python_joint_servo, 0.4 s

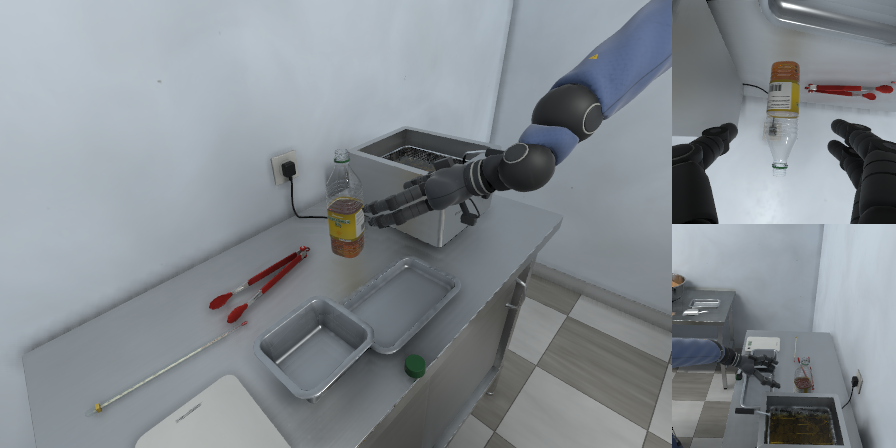R joints 97 41 -127 114 -10 -57 32, 900 -153 193, 87 10 -47, -12 99 -1, 122, tips 0 -73 177, 15 72 178, -15 72 178. Torso joints 877. Camera 503 351 551, 64 -54 -54, -68 -73 -8
arm.servo_j([1.695, 0.712, -2.223, 1.992, -0.166, -0.998, 0.565])
arm.gripper.move(0.122)
arm.move_thumb(0.000, -0.073, 0.177)
arm.move_index(0.015, 0.072, 0.178)
arm.move_middle(-0.015, 0.072, 0.178)
torso.move(0.877)

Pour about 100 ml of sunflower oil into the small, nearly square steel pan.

arm.servo_j([1.574, 0.728, -2.180, 1.902, 0.112, -0.961, 0.278])
arm.move_index(0.015, 0.071, 0.178)
arm.move_middle(-0.015, 0.071, 0.178)
torso.move(0.874)
